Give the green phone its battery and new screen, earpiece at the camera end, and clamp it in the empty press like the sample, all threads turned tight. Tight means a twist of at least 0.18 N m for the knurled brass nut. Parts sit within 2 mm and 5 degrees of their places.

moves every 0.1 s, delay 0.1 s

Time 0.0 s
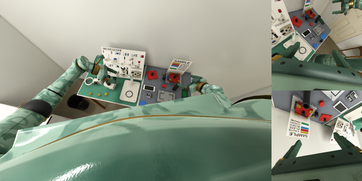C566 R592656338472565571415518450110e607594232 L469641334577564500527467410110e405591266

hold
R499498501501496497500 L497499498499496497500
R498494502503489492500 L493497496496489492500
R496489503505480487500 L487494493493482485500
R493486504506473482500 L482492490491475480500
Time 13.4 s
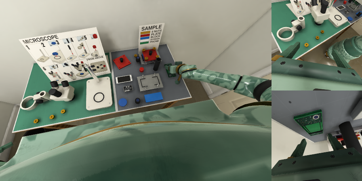C566 R568650363488569571401500483074e619575279 L350622245541567562583500444110e386563175

R501517498
R500509499
hold
hold
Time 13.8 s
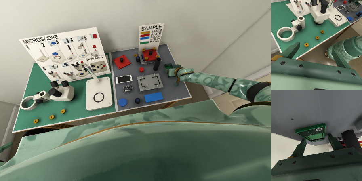C566 R568656362488569571401500483074e616579279 L350622245541567562583500444110e386563175

R501500500500500500478
hold
hold
hold
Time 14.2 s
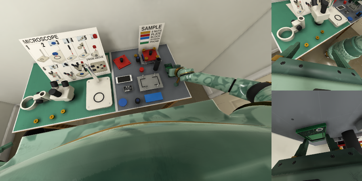C566 R569656363488569571401500483058e616579279 L350622245541567562583500444110e386563175

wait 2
R500487500
R500472500
R500456500
R500448499
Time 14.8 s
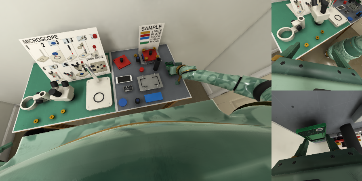C566 R569648362488569571401500483058e618575279 L350622245541567562583500444110e386563175

R500447500
R500455500
R499467500
R499479500
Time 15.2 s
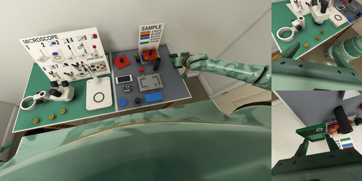C566 R569627362488570571401500483058e625563279 L350622245541567562583500444110e386563175

R500489500
hold
hold
hold
B500502500
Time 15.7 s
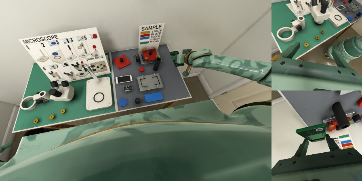C566 R569623362488570571401500483058e626560279 L350622245541567562583500444110e386563175

B500507500
B500514500
B500521500
B500528500
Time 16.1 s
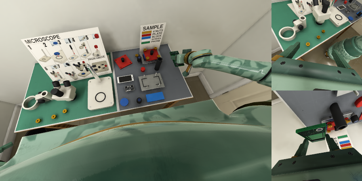C566 R568623362488569571401500483058e627560279 L349622245541567562583500444110e386563175

B500535500
B499540500
B499544500
B500547500
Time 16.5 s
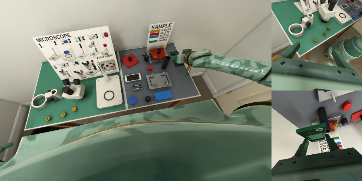C566 R568623362488570571401500483058e629560280 L350622245541567562583500444110e388563175

B500549500
B499550501
B499549501
B500548500
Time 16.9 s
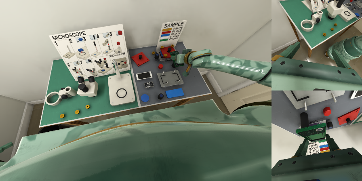C566 R569623362488570571401500483058e629560279 L350622245541567562583500444110e389563176

B500547500
B500543500
B500538500
B500532500
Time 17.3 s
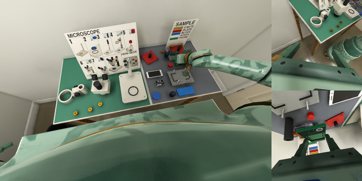C566 R569623362488570571401500483058e629560280 L350622245541567562583500444110e388563175

B500526500
B500519500
B500512500
B499505500
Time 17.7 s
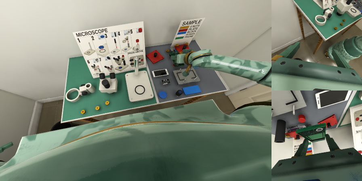C566 R569623362488570571401500483058e627560279 L350622245541567562583500444110e386563175

hold
hold
hold
hold
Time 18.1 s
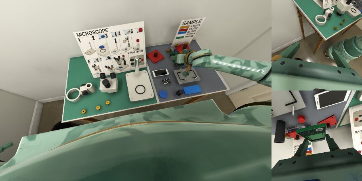C566 R568623362488569571401500483058e626560279 L350622245541567562583500444110e386563175

hold
hold
R506502498500507500500
R512504496500516500500
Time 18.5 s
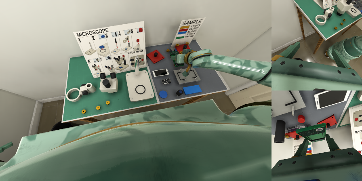C566 R570623362491570571401500487058e626561279 L350622245541567562583500444110e386563175

R517507494500524500500
R522508492500530500500
R525510490500533500500
R526510489500534500500
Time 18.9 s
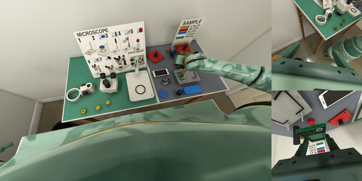C566 R577626360516570570402500522058e624566279 L350622245541567562583500444110e386563175

R525510488500535500500
R524510487500535500500
R524510486500534500500
R524511485499534500500
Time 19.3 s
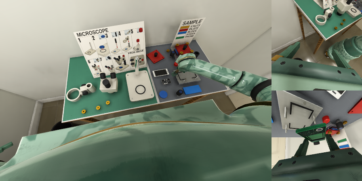C566 R588630354548569554426499567058e617576280 L350622245541567562583500444110e386563175

R523511485499534500500
R521513486499533500500
R517522487499528500500
R512529490500521500500
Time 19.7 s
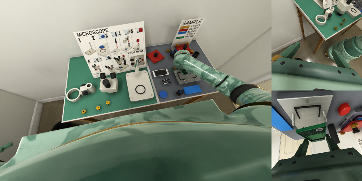C566 R598638348568570521470500595058e605589281 L350622245541567562583500444110e386563175

R507526495500511500500
R502519498500504500500
R500510500
hold
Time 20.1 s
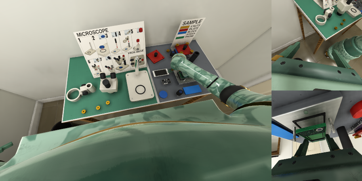C566 R600646347571569514481500598058e601591282 L350622245541567562583500444110e386563175

hold
hold
R500500499
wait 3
R500505500500500499500
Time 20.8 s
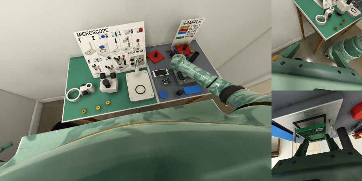C566 R600646347571569514480500598058e601591282 L350622245541567562583500444110e386563175

R501509499499499498500
R501509499
R500507500
hold
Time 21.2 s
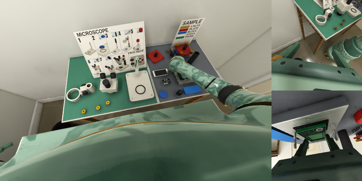C566 R600650347572568514480501598058e600592282 L350622245541567562583500444110e386563175

hold
hold
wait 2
R499501499500501501510
R499501499500501501508
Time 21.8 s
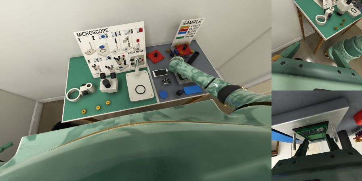C566 R600650347572568514479501598058e600592282 L350622245541567562583500444110e386563175

R500500499
hold
hold
hold
R501487500
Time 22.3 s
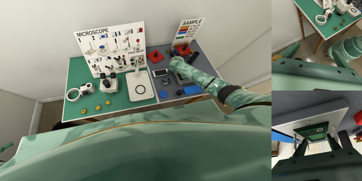C566 R600650346572568514480501598066e600592282 L350622245541567562583500444110e386563175

R499474500500498500512e510494498
R492468499500489500500e517490495
R483469497500480500500e523487491
R477480496500473500500
